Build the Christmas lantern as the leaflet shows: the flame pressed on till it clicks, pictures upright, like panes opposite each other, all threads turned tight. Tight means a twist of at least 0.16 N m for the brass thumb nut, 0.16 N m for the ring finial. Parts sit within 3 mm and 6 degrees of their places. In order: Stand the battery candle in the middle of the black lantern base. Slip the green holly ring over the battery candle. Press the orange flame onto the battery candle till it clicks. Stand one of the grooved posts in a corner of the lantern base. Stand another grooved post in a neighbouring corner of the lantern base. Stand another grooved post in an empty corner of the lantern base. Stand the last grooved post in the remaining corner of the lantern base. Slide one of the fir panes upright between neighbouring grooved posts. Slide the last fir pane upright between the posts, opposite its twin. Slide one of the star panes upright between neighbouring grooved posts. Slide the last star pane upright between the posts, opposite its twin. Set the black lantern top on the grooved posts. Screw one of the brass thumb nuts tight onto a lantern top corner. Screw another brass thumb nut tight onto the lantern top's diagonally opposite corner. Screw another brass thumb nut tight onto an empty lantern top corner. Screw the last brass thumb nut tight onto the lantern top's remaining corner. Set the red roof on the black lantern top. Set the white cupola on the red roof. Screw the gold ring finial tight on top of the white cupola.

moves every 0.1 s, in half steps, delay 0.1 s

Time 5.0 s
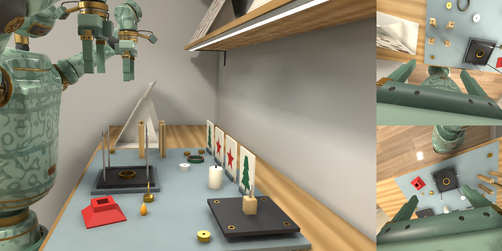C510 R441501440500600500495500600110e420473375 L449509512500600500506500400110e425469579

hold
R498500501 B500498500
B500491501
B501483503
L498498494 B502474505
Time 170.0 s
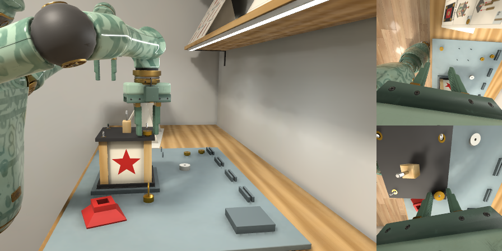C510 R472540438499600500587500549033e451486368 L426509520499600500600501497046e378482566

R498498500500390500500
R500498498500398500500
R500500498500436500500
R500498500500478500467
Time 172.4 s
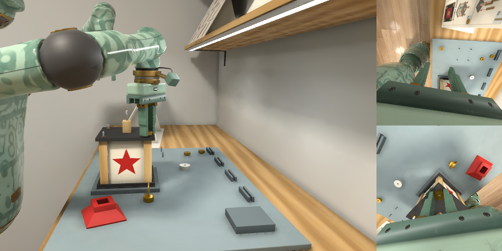C510 R473540438499600500447500415022e453494368 L426509520499600500600501497046e378482566

R500500500500610500500
R500500500500610500500
R500500500500610500500
R500500500500610502500
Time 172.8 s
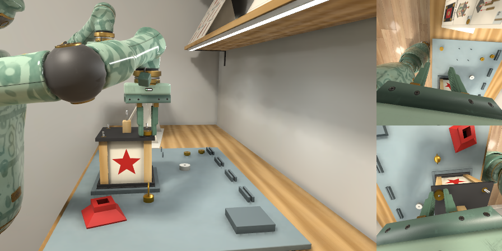C510 R473540438500600500402500481022e454500369 L426509520499600500600501497046e378482566

R500500500500610502500
R500500500500610500500
R498500500500604500500
R498500500500596500500e502534510
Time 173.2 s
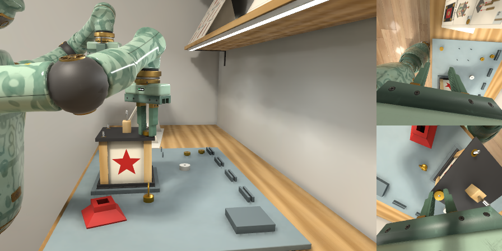C510 R473540438499600500414499551022e455504370 L426509520499600500600501497046e378482566

R498500500500568500500e502538512
R498500500500530500500
hold
hold
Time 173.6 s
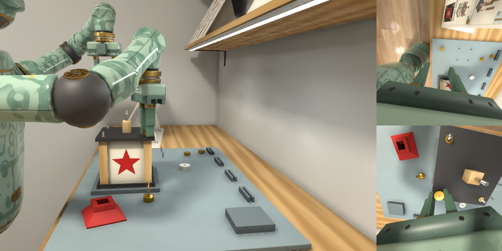C510 R473540437499600500449499586022e455510372 L426509520499600500600501497046e378482566

R500500502500490500511
R500500502500474500500
R500498500500440500500
R498498498502408500500e498470488
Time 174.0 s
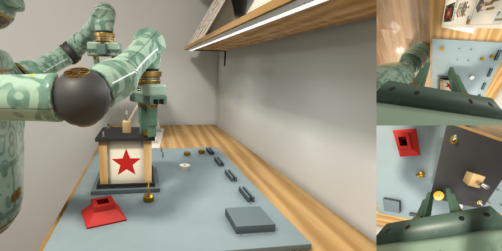C510 R473540438499600500437500578033e455509372 L426509520499600500600501497046e378482565

R498498500502392500500
R500498500500390500500
R500500500500390500500
R500498500502390500500
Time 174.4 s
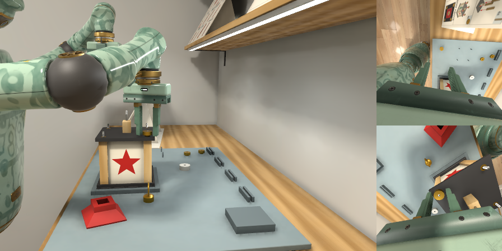C510 R473540438499600500400499509033e454503370 L426509520499600500600501497046e378482566

R498498500502390500500
R498498500500390498500
R498498500500390498500
R500498500500390500500e498486500
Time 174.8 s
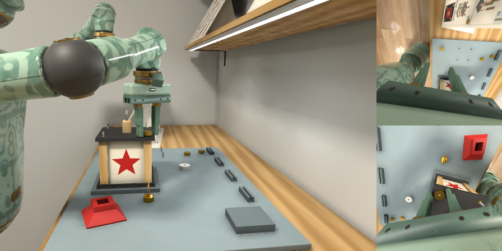C510 R473540438499600500426500432033e454498369 L426509520499600500600501497046e378482566

R500498500500390500500
R498500500502390500500
R498498500502390500500
R498498500500390500500
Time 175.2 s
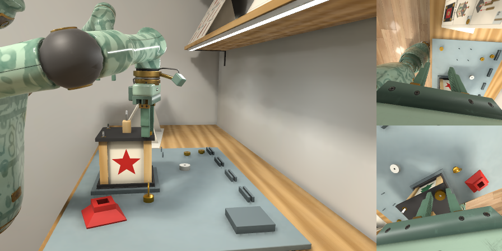C510 R473540438499600501500501400033e453494368 L426509520499600500600501497046e378482565

R498498500500390498500
R498498500502390500500
R498498500502390500500
R500500500500390500500
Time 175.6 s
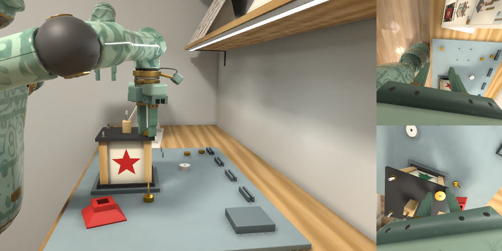C510 R472540438499600500574501433033e452490368 L426509520499600500600501497046e378482566

R500500498500390498500
R498498498500390500500
R498498498500390500500
R500498500502390500500
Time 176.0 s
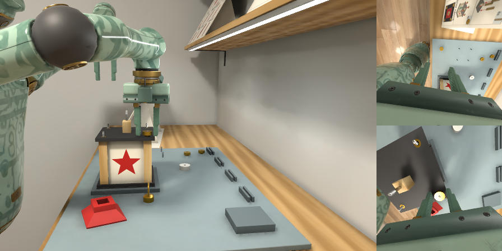C510 R472540438499600500600501510033e451486368 L426509520499600500600501497046e378482566

R500500500502390500500
R498498500500390500500e498496498
R498498500500390500500
R500500500500398500500
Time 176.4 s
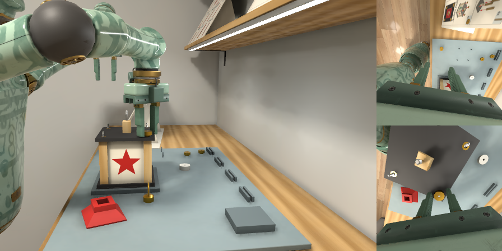C510 R472540438499600500560500580033e450484368 L426509520499600500600501497046e378482566

R500498500500436500500
R498498498500478500467
R498500498500506500500
R500500500500524500500
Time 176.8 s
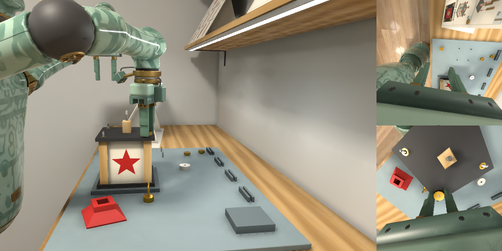C510 R472540437499600500526500597022e450483368 L426509520499600500600501497046e378482566

R500500500500556500500
R500500500500584500500
R498500500500598500500
R498500500500598500500
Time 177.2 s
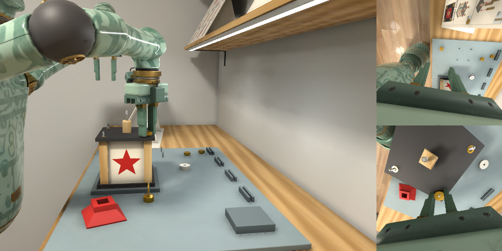C510 R472540438499600501567500574022e450484368 L426509520499600500600501497046e378482566

R498500500500598500500
R498500500500600500500
R498500502500598500500
R498500502500598502500
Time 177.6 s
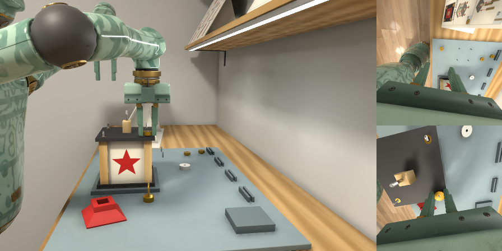C510 R472540438499600501598501518022e451486368 L426509520499600500600501497046e378482566

R498500502500600502500e506518503
R498500502500598502500
R498500502500598502500
R498500502500598502500
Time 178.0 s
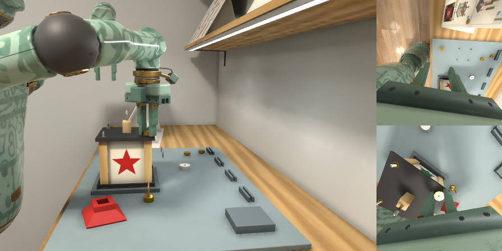C510 R473540438500600500580501439022e452489368 L426509520499600500600501497046e378482565

R498500502500598502500
R498500502500600502500
R498500502500600500500
R498500502500598500500
